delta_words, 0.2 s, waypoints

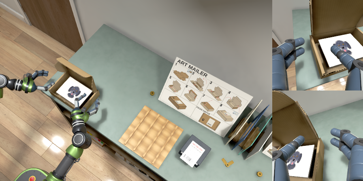R -243 1253 567, 35 25 90, 87 27 -41, 55, tips 0 -37 145, 12 35 147, -12 35 146. L -488 1272 702, 72 42 56, 59 5 -80, 55, tips 0 37 146, 12 -35 147, -12 -35 147. Base. Camera 2207, 0 90 44, 100 0 0

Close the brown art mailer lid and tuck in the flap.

R right 5 down 3 near 13 tipaway 2 tipleft 7 open 1t500500500i500500500m500500500 L left 14 up 7 away 15 tipnear 6 ccw 5 tipright 10 open 1t500501500i500500500m500500500 B500500500
